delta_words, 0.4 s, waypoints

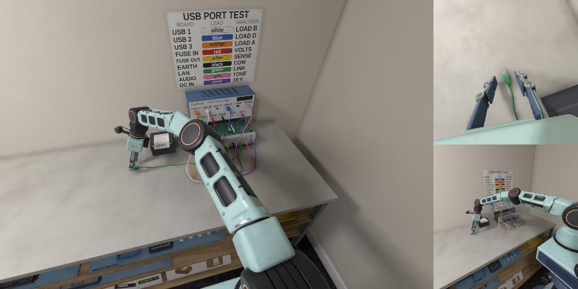R -401 659 604, -37 93 -4, -11 0 99, 50. Base. Camera 1555, 0 67 74, 100 0 0

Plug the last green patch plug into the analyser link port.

R right 5 down 19 tipnear 1 ccw 5 tipleft 2 close 26 B500500500
